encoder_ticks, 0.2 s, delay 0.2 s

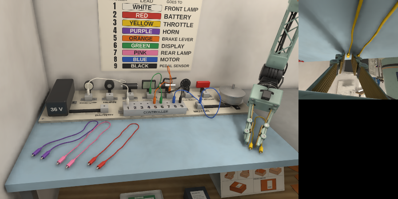R joints -4 63 114 40 58 3, 478 218 877, -66 50 -57, -61 -79 0, 26. Torso joints 252. Base. Camera -120 771 1414, 86 -17 -49, -16 -99 6
2000,2765,3340,2504,2709,2079,26,252,0,0,2048

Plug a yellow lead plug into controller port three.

2001,2764,3346,2512,2699,2074,16,252,0,0,2048
